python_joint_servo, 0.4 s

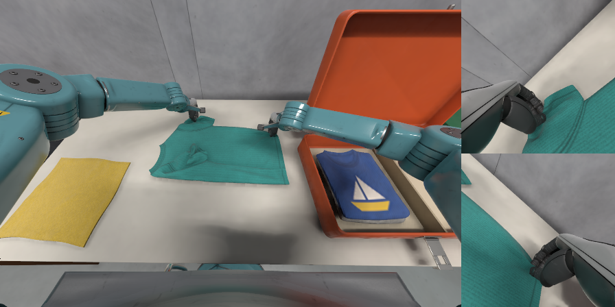R joints 82 36 -89 93 35 -67 76, 616 -172 14, 4 0 -100, 99 -11 4, 0, tips 16 43 122, 22 57 124, 4 56 123. L joints 102 18 -124 63 66 -36 68, 705 164 14, 4 0 -100, -100 0 -4, 0, tips 16 -43 121, 22 -57 124, 4 -55 122. Torso joints 228. Base. Head 0 54. Camera 174 0 491, 58 0 -81, 0 -100 0
right.servo_j([1.424, 0.626, -1.546, 1.628, 0.609, -1.169, 1.330])
right.gripper.move(0.000)
right.move_thumb(0.016, 0.043, 0.122)
right.move_index(0.022, 0.057, 0.124)
right.move_middle(0.004, 0.056, 0.123)
left.servo_j([1.783, 0.322, -2.166, 1.091, 1.145, -0.635, 1.189])
left.gripper.move(0.000)
left.move_thumb(0.016, -0.043, 0.121)
left.move_index(0.022, -0.057, 0.124)
left.move_middle(0.004, -0.055, 0.122)
torso.move(0.228)
base.move(0.000, 0.000, 0.000)
head.move(0.001, 0.951)

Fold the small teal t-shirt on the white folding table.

right.servo_j([1.419, 0.629, -1.547, 1.636, 0.601, -1.171, 1.337])
right.move_thumb(0.021, 0.077, 0.102)
right.move_index(0.019, 0.031, 0.111)
right.move_middle(0.004, 0.046, 0.118)
left.servo_j([1.783, 0.325, -2.168, 1.101, 1.132, -0.636, 1.205])
left.move_thumb(0.021, -0.075, 0.102)
left.move_index(0.019, -0.032, 0.112)
left.move_middle(0.005, -0.045, 0.119)
head.move(-0.001, 0.950)
